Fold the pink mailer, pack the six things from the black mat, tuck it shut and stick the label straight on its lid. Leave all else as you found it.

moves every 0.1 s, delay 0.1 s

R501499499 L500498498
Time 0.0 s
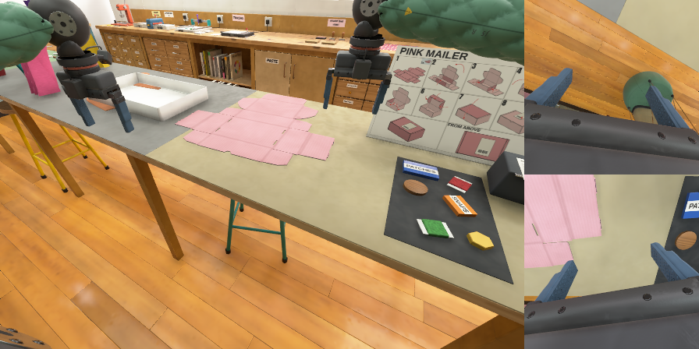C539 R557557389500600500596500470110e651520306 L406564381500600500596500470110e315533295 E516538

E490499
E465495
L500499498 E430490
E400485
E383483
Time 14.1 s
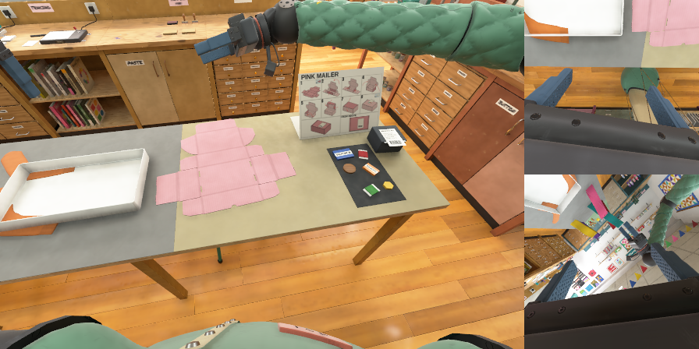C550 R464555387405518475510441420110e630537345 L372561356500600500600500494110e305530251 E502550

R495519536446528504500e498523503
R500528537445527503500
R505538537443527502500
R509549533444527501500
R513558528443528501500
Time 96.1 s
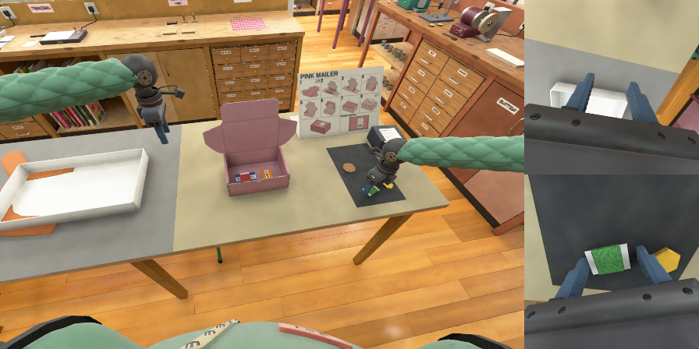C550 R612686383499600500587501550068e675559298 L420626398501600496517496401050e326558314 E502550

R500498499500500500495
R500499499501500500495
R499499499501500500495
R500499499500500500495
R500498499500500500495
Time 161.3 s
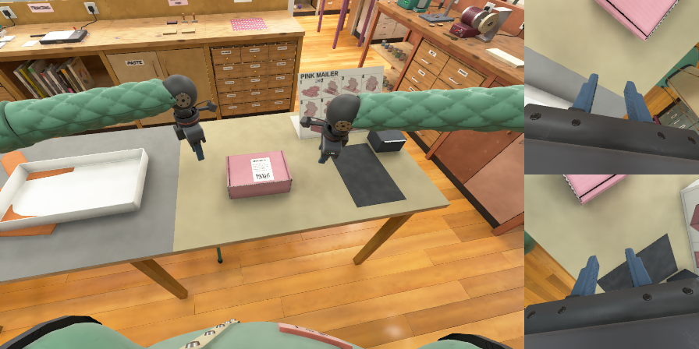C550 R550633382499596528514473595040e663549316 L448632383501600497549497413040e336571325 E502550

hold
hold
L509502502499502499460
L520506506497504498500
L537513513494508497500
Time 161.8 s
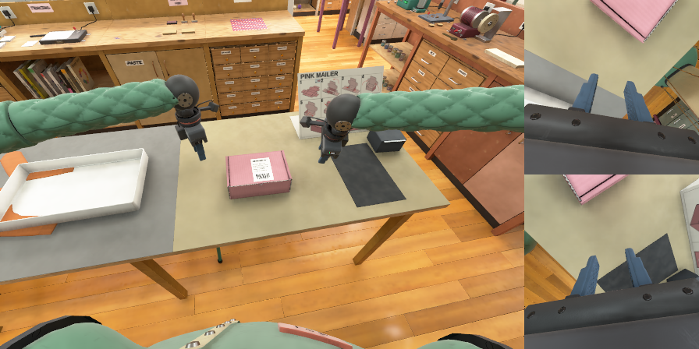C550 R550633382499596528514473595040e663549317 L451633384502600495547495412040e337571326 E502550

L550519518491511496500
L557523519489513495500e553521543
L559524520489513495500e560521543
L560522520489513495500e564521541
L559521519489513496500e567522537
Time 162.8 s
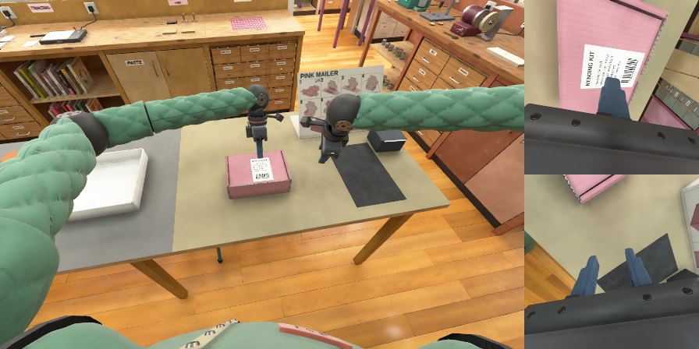C550 R550633381499596528514473595040e662549315 L499656400504593463512462408000e387589356 E502550

L498515498
L498514498
L499512499
L500507499
hold
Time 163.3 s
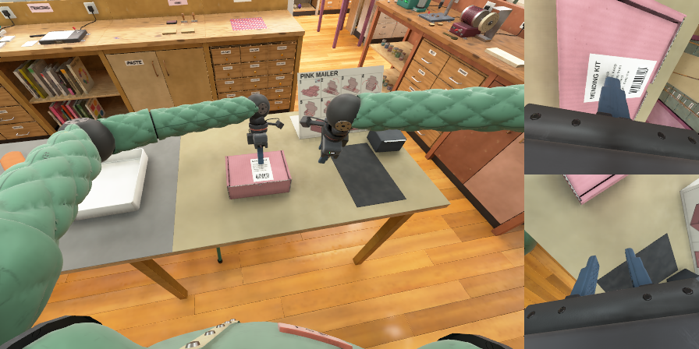C550 R550633382499596528514473595040e662549316 L500664400505593463512462408000e389593356 E502550

L499499499
hold
hold
hold
L498498499
L498499500
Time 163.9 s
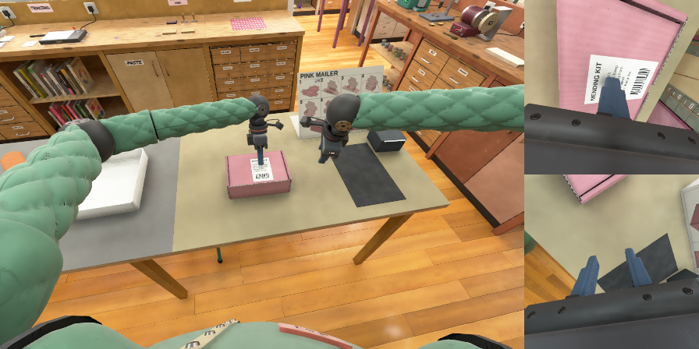C550 R550633382499596528514473595040e662549316 L500664400505593463512463408000e389594356 E502550

L498499500
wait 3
L499500498
hold
hold
L499501499
L499502499
hold
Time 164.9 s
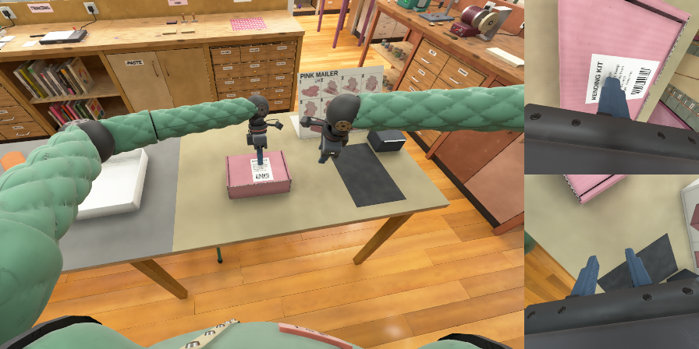C550 R550633382499596528514473595040e662549316 L499664401505593463512463408000e389594356 E502550

hold
L499497498
L499492495
L501490486e500497501
L502491477e497498499
L502498477
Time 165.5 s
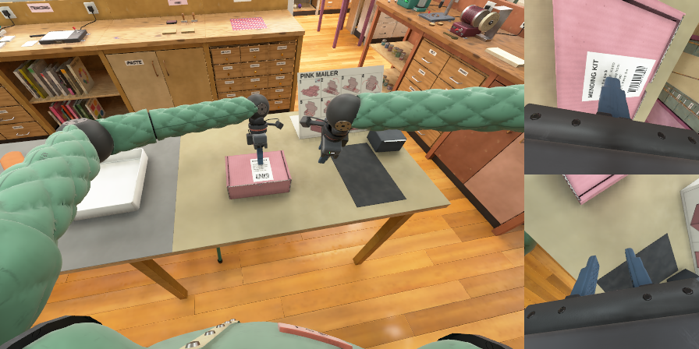C550 R550634382499596528514473595040e662549316 L500663398505593463512463408000e388593355 E502550

L501505484
L501509493
L500508497
L500504499
L499502499
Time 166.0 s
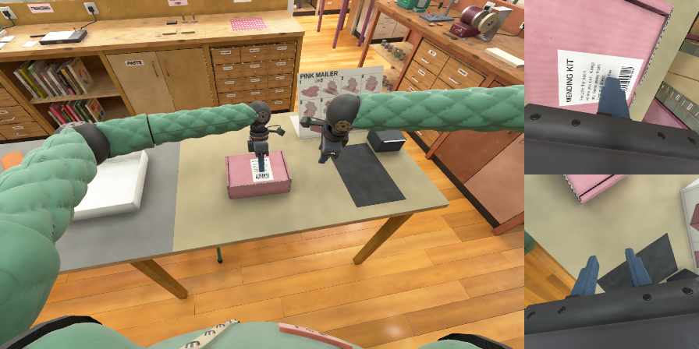C550 R550634382499596528514473595040e662549316 L501665392505593463512463408000e386595354 E502550

hold
hold
L499496497
L500490494
L501488484
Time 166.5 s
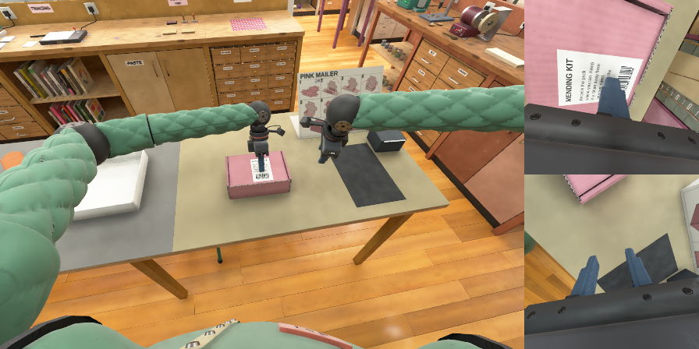C550 R550634382499596528514473595040e662549316 L500664392505593463512462408000e386595354 E502550

L502491476
L502499477
L501505485
L500509493e506505501
L499509498e506504501
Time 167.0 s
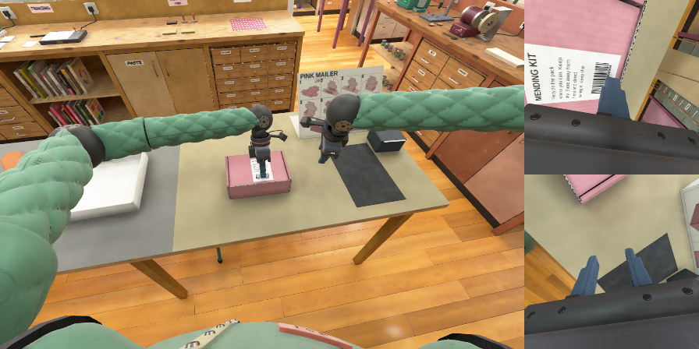C550 R550633382499596528514473595040e662549316 L502664383505593463512463408000e384595353 E502550

L499506500e505503501
hold
hold
L499493500
L498483500
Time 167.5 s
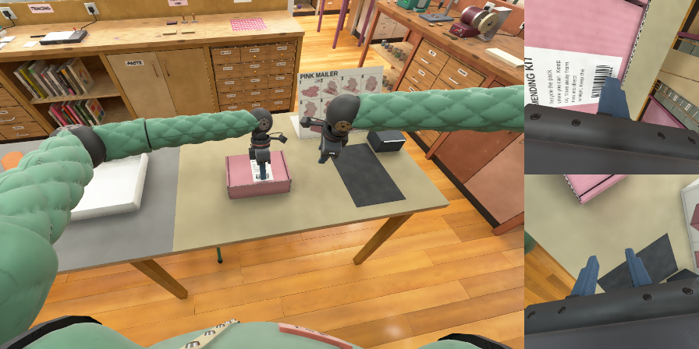C550 R550634382499596528514473595040e662549316 L502665383505593463511462408000e384596353 E502550

L493467500501499500500
L484455499502498501540
L468458497505495502500
L453466496509491503500e458477484
L444475495510489503500e452478477
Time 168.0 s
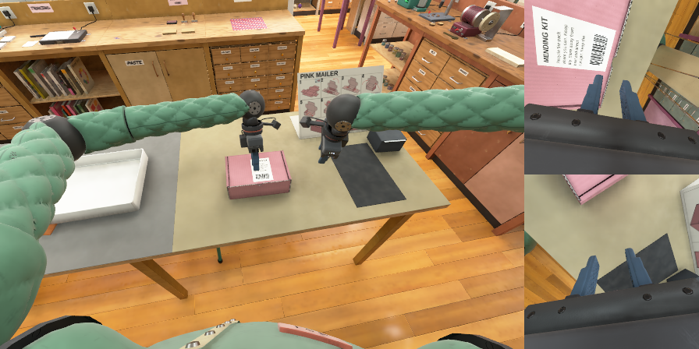C550 R550634381499596528514473595040e662549316 L492648383505595468517468407038e376588351 E502550

L442477496510489504500e453479474
L442479496510489504500e457482472
L443480496510489504500e457482469
L445481496509490504500
L449482496509491504500
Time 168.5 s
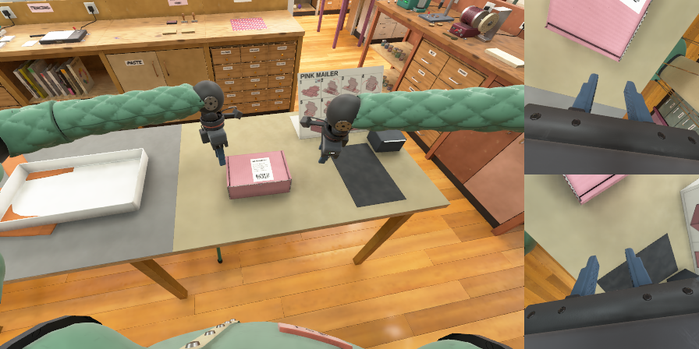C550 R550633382499596528514473595040e663549316 L463637382504599488538487408040e349576336 E502550

L461486497507493503500
L474490498504496502500
L489494499502498501500
L497497499
hold
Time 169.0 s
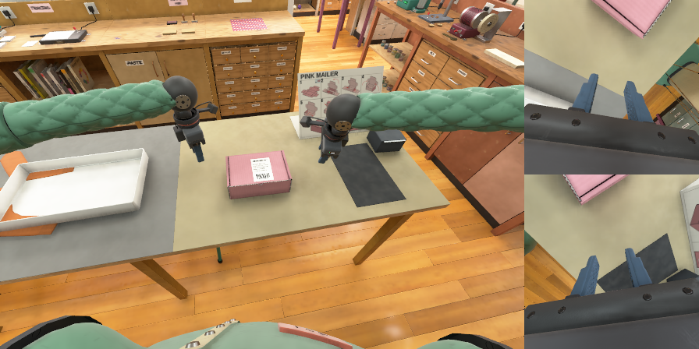C550 R550633382499596528514473595040e663549317 L449632382501600497546497411040e336571325 E502550

hold
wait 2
L501499499
L502499499
hold
hold
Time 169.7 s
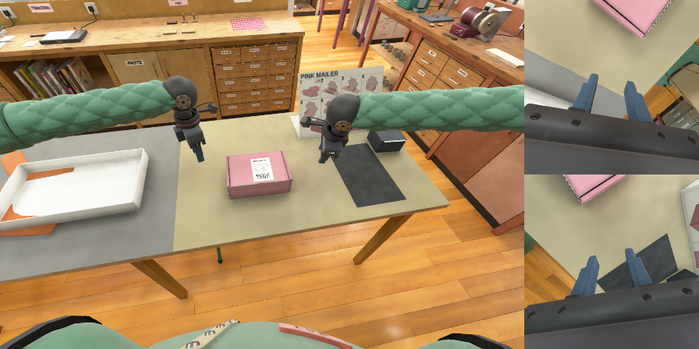C550 R550633382499596528514473595040e663549316 L449632382501600497546497411040e336571325 E502550

hold
hold
hold
hold
hold
